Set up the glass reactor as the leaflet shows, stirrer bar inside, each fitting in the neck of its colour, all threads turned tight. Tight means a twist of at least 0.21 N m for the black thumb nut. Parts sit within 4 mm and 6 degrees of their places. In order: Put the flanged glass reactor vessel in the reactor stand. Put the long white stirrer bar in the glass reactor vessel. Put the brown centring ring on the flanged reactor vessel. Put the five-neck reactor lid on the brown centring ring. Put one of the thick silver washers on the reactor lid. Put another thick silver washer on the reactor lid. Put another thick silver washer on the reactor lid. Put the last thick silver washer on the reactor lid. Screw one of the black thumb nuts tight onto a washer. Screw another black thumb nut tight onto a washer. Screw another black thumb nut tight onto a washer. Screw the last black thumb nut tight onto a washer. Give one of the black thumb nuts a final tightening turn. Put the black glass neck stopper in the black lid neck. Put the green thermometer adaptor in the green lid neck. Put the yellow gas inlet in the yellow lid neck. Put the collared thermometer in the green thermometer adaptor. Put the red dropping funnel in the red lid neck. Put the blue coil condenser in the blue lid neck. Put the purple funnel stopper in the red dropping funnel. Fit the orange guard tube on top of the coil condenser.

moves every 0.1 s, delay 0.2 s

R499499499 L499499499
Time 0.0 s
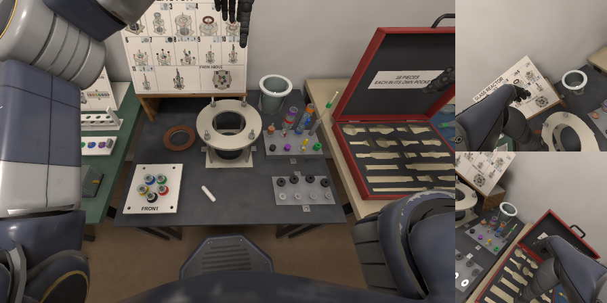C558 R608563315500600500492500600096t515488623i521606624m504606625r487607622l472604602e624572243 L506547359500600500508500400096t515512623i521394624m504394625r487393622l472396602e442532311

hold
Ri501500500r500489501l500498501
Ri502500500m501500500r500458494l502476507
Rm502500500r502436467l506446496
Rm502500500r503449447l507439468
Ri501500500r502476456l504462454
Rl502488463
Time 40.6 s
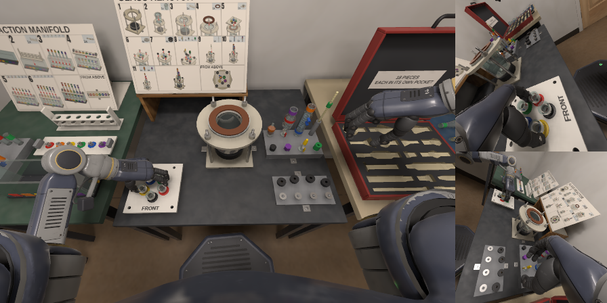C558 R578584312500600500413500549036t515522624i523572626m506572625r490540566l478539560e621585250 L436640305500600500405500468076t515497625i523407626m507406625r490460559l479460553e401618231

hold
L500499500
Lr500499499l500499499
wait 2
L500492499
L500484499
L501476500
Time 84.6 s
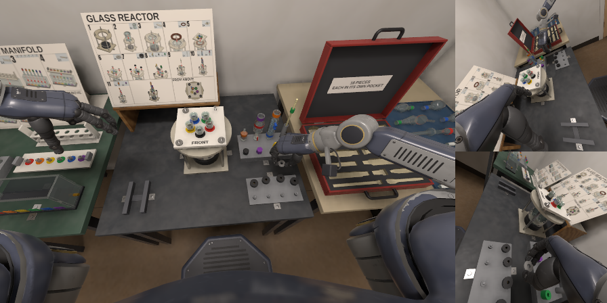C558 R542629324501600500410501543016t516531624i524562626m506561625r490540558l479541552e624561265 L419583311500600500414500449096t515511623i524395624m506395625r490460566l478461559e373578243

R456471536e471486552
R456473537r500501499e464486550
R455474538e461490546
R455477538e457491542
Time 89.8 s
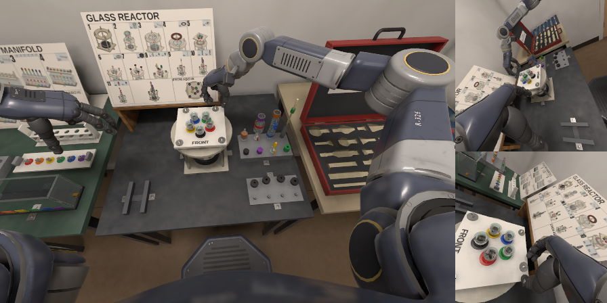C558 R491607368500600500410500543037t515521625i523573626m506573626r490540566l479539559e580553318 L419583310500600500414500449096t515511623i524395624m506395625r490460566l478461559e374578243

R541512458e543502472
R542520456e543504467
R542526455e541508463
R540530456e537511461
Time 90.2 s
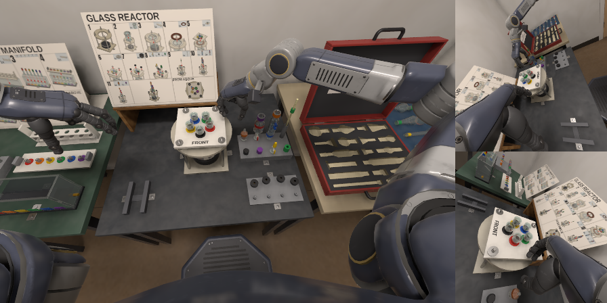C558 R508610350500600501410500543038t515521625i523573626m506573626r490540566l479539559e601551304 L419583310500600500414500449096t515511623i524395624m506395625r490460566l478461559e373578243

R538533458e532513460
R538536459e530516456
R536539461e525518457
R533541464e519519457
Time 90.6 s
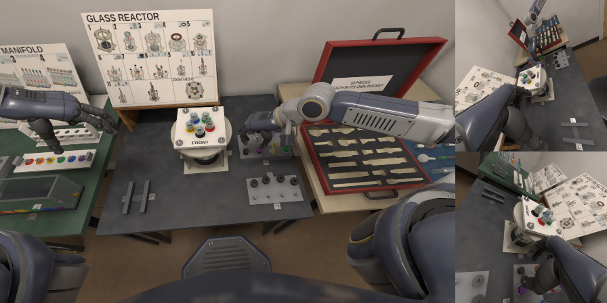C558 R523623333500600501410500543038t515521625i523573626m506573626r490540566l479539559e613555290 L419583311500600500414500449096t515511623i524395624m506395625r490460566l478461559e373578243

R527541470e512520465
R519538478e507518475
R511530487e502514488
R505519495
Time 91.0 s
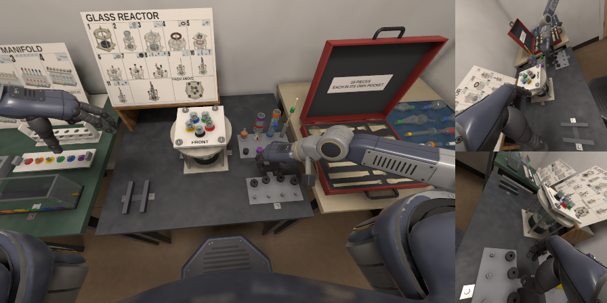C558 R537643318500600500410500543038t515521625i523573626m506573626r490540566l479539559e623565269 L419583311500600500414500449096t515511623i524395624m506395625r490460566l478461559e373578243

R502509498
hold
hold
hold
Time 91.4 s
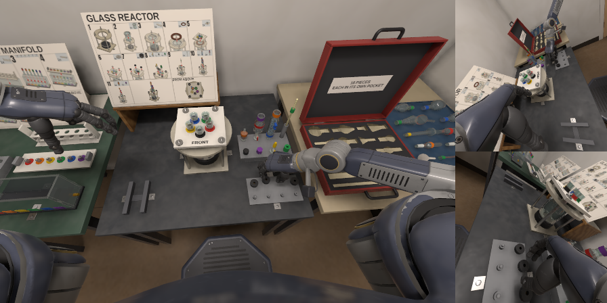C558 R539649317500600500410500543038t515521625i523573626m506573626r490540566l479539559e623568268 L419583311500600500414500449096t515511623i524395624m506395625r490460566l478461559e373578243

hold
hold
R499500500
hold
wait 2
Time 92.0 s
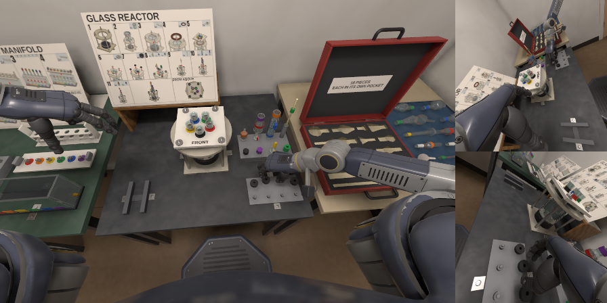C558 R538649317500600500410500543038t515521625i523573626m506573626r490540566l479539559e623568268 L419583311500600500414500449096t515511623i524395624m506395625r490460566l478461559e373578243

B500504500
B500516500
B500529500
B500533500
B500526500
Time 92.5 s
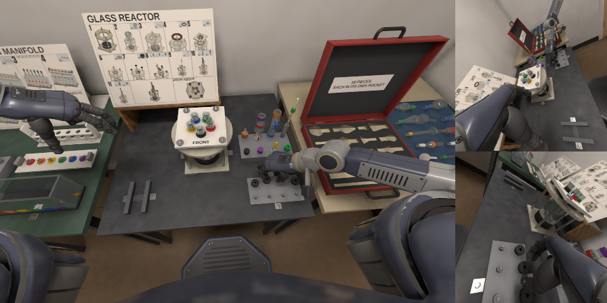C558 R537649317499600500410499543038t515521625i523573626m506573626r490540566l479539559e618568268 L418582311499600500414500449096t515511623i524395624m506395625r490460566l478461559e369578243

hold
hold
hold
hold
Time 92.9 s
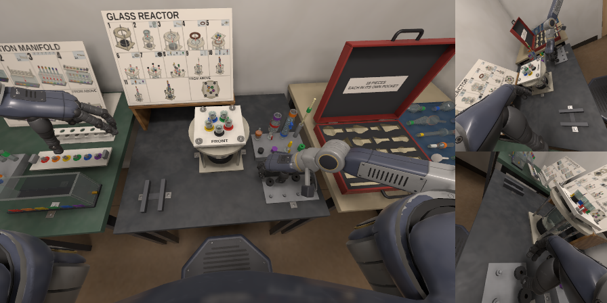C558 R540648317501600500410501543038t515521625i523573626m506573626r490540566l479539559e626568269 L420584311501600500414501449096t515511623i524395624m506395625r490460566l478461559e377578244

hold
hold
hold
hold
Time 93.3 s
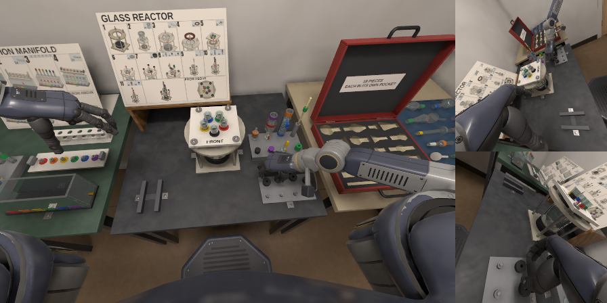C558 R538649317500600500410500543038t515521625i523573626m506573626r490540566l479539559e622568268 L419583311500600500414500449096t515511623i524395624m506395625r490460566l478461559e373578243

hold
R499510499
R496520499t500503500i500498500m500498500
R497521499t500502500
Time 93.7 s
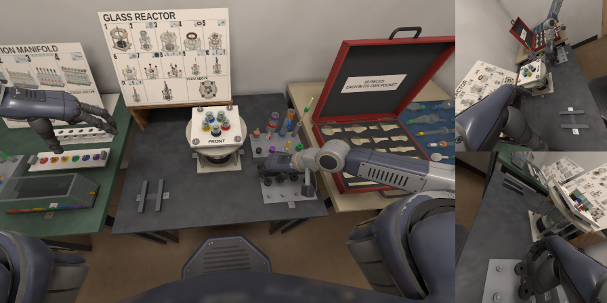C558 R538649317500600500410500543038t515521625i523573626m506573626r490540566l479539559e622569269 L419583311500600500414500449096t515511623i524395624m506395625r490460566l478461559e373578243

R499518499t500505500i500495500m500495500
R500511499t500505500i500494500m500494500
R501503499t500505500i500494500m500494500
Rt500505500i500494500m500494500
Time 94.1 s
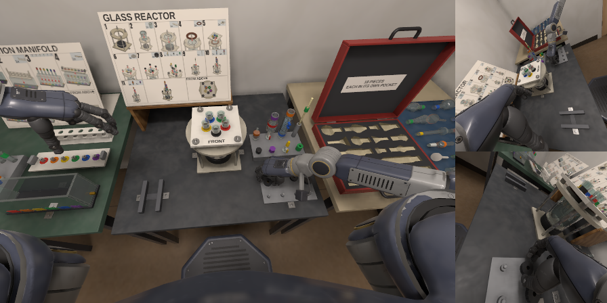C558 R537658317500600500410500543031t515524625i523570626m506570626r490540566l479539559e621575269 L419583311500600500414500449096t515511623i524395624m506395625r490460566l478461559e373578243

Rt500500499i500494500m500494500
Rt500504499i500497499m500498499
Rt501511497i499496498m500497497r500500498l500500498
Rt502518496i499495498m500496497r500500497
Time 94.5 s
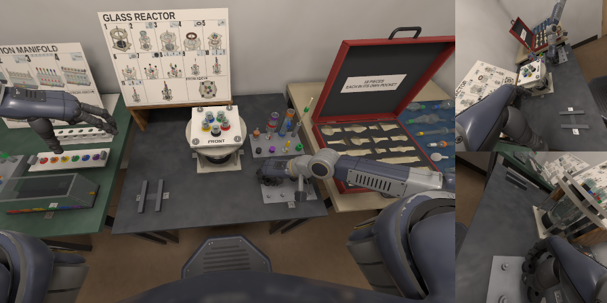C558 R537658317500600500410500543024t515525625i524564626m506564626r490540566l479539559e621575269 L419583311500600500414500449096t515511623i524395624m506395625r490460566l478461559e373578243

R500499499i499494498m500494498l501500497
R500492499t501515496i499493498r500500497
R499483500500499500500t501514496m499493497r500500497l501501498
R495470501500496500500i499492497l500500498
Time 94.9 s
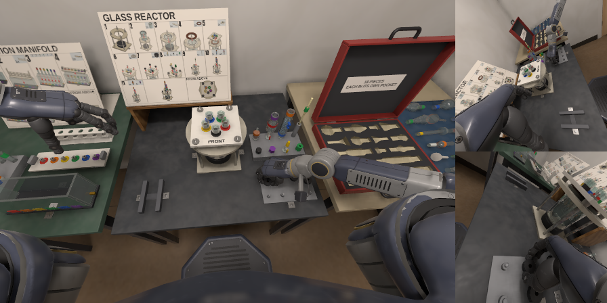C558 R537658317500600500410500543022t515528624i524565626m507565625r490540563l479539557e621574269 L419583311500600500414500449096t515511623i524395624m506395625r490460566l478461559e373578243

R490459502500493500500r500500497l500500498e500474513
R482453504500490500500e497473520
R474451506500489500500i499492498m500494498r500501497l500501498e492477527
R467452508500487500500e486482535
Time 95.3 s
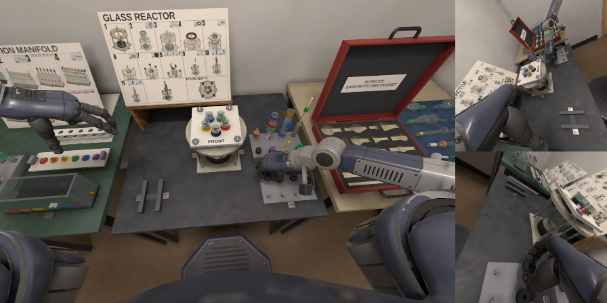C558 R535646318500600500407500538022t515528624i524565625m506564625r490540561l479540555e622567272 L419583311500600500414500449096t515511623i524395624m506395625r490460566l478461559e373578243

R463455509500486500500e481486540
R459458510500486501500m500496499r499501498l500501498e475487543 Le500499501
R456461511500485501500e469489544
R454464512500485500500e464492544
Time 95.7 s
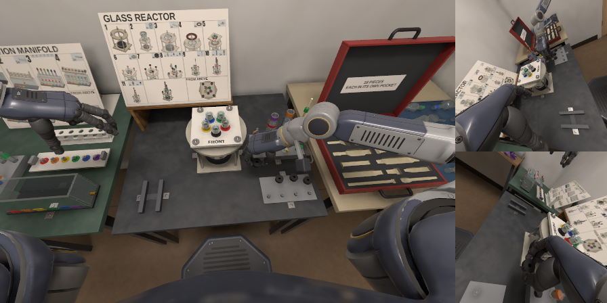C558 R519623322500600500401500516021t515528624i524565625m506563625r490541558l479541553e613557291 L419584311500600500414500449096t515511623i524395624m506395625r490460566l478461559e373578243

R452467512500486500500r500502499e458492542
R451471512500487500500e452492539
R451476512500488500500e451497534
R455484511500489501500e453498527
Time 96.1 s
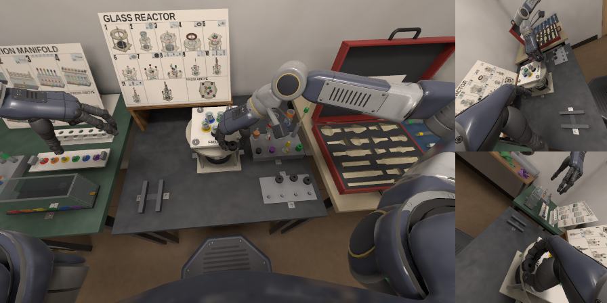C558 R498607327500600500400500493021t515529624i524565625m506564625r490543556l478542551e594552310 L419583311500600500414500449096t515511623i524395624m506395625r490460566l478461559e373578243

R460494510500491501500
R471504508501494500500
R481511504501496500500
R491512502
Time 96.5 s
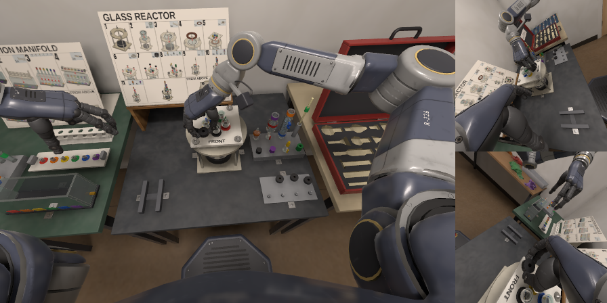C558 R478601332500600500403500478021t515529624i524565625m506564625r490543556l478542551e575553320 L419583310500600500414500449096t515511623i524395624m506395625r490460566l478461559e374578243

R498509500500499501500
hold
R502501499
hold
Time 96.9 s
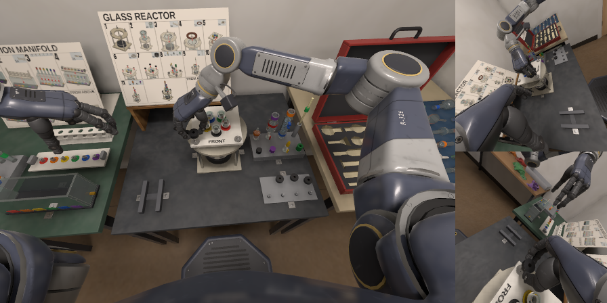C558 R474606333500600500403500474021t515529624i524565625m506564625r490543556l478542551e572556321 L419583310500600500414500449096t515511623i524395624m506395625r490460566l478461559e374578243

hold
hold
R501501500
R500503500
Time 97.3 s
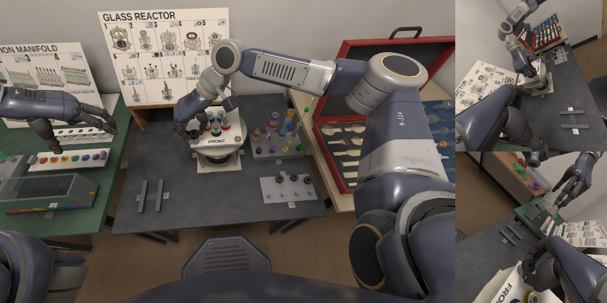C558 R474606334500600500403500474021t515529624i524565625m506564625r490543556l478542551e573556321 L419583310500600500414500449096t515511623i524395624m506395625r490460566l478461559e374578243

R500505500
R501505500t503513496i498490497
R501506500
R501507500
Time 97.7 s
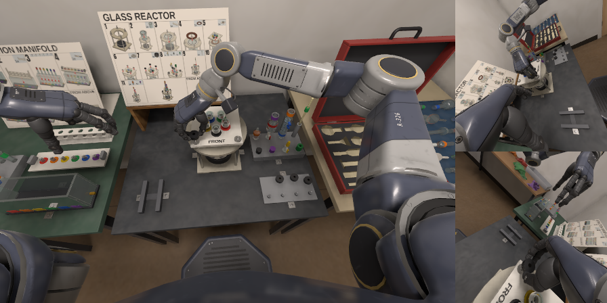C558 R474608334500600500403500475021t515529624i524565625m506564625r490543556l478542551e572557321 L419583310500600500414500449096t515511623i524395624m506395625r490460566l478461559e374578243

R501507499e499502501
R501507499501503500500e501499500
R501504499501516500500e509489497
R502501500500530500500e512476495
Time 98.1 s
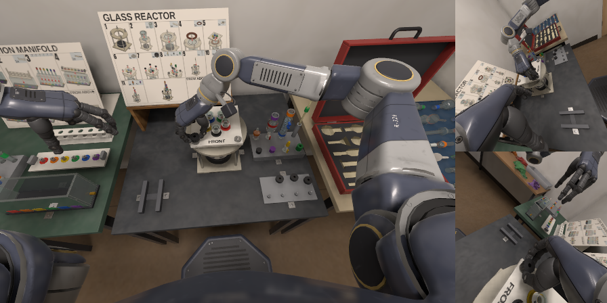C558 R474612334500600500403500476021t516528624i524565625m506563625r490543556l478542551e572558321 L419583311500600500414500449096t515511623i524395624m506395625r490460566l478461559e374578243

R502501500500535500500
R502502500500534500500
R501501500500533500500
R501501499500531500500e488472497
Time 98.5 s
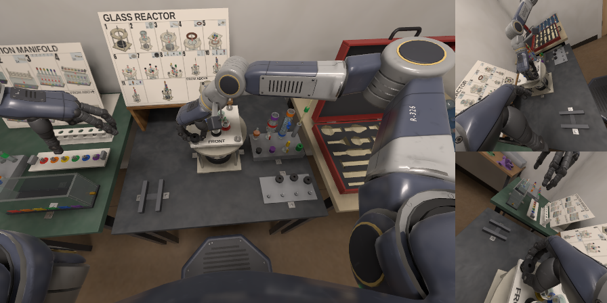C558 R474612334500600500402500518021t516528624i524565625m506563625r490543556l478542551e575549320 L419583311500600500414500449096t515511623i524395624m506395625r490460566l478461559e373578243

R501501500500527500500e491493501
R501501500500516500500
hold
R501501500501501500500t501514497i499492498m501498500
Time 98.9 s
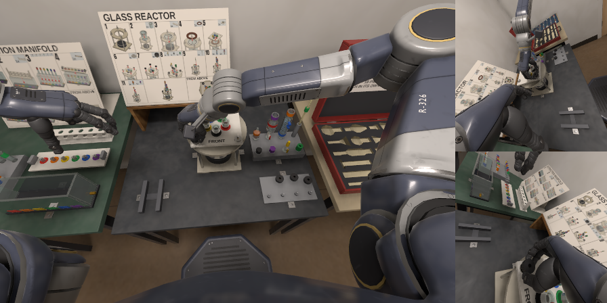C558 R474612334500600500417500556021t515528624i524564625m506563624r490543556l478542551e572538319 L419583311500600500414500449096t515511623i524395624m506395625r490460566l478461559e374578243

hold
hold
R502501499t501510498i499495499
R504502497500500501500t500502500i500499500m500499500
R505502496501500502500t500499500i500501500m500501500
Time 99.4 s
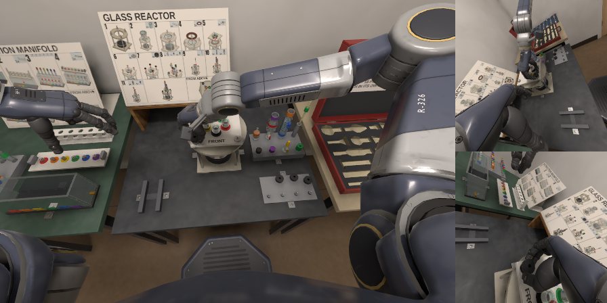C558 R474611334500600501418499558021t515527624i524564625m507563625r490543556l478542551e572538319 L419583311500600500414500449096t515511623i524395624m506395625r490460566l478461559e373578243

R507502494501500502500t500497500i500502500m500502500
R508502493501500502500t500495499i499502499m500503499
R508502493501500502500t500494500i499503499m500505499r500499501l500500501
R507502493501500501500t500487500i499511499m500514499r500498504l500499503
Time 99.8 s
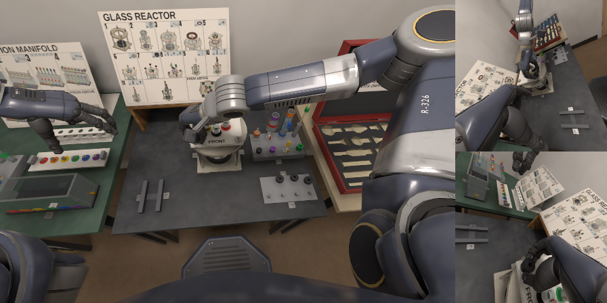C558 R475611333497600502418496558026t515527624i525568626m506566626r490543556l478542551e574539318 L419583311500600500414500449096t515511623i524395624m506395625r490460566l478461559e374578243

R507502494501500501500t500488500i499512499m500515499r500499503
R508501499t500491500i499510499m500513499r500498506l501498506
R509500505i499506500m500506500r500499504l500500503
R513499506i500500501m500499500r500500504l500500503
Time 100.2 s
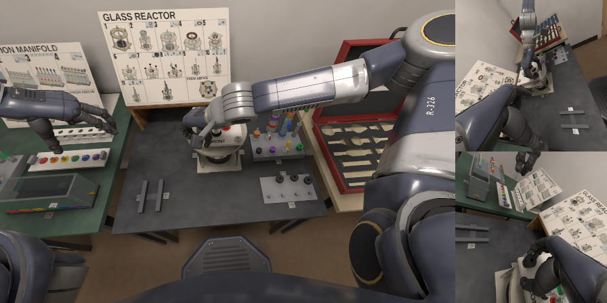C558 R477612332494600504419493558051t515515624i524581625m506581625r490542559l478541553e577540317 L419583310500600500414500449096t515511623i524395624m506395625r490460566l478461559e374578243

R517499504i500497501m500496501r500500502l500500502
R518500498i500494500r500500502
R517500491i500493500r500500502
R513500484i500490500m500499500r500500502l501500501
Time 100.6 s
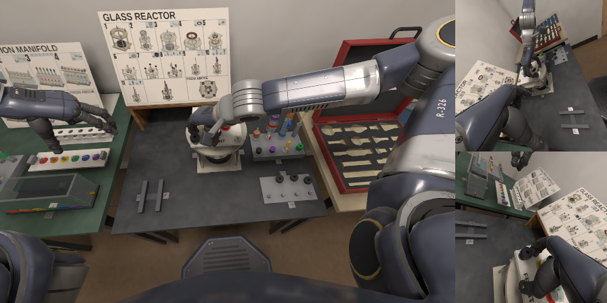C558 R483612334494600504419493558060t515511624i524589625m506584625r490541564l478540558e584540314 L419583311500600500414500449096t515511623i524395624m506395625r490460566l478461559e374578243

R506500478i501490500e504497497
R495500474i502493500
R486500476i502499500l500499501
R481500484i500503500
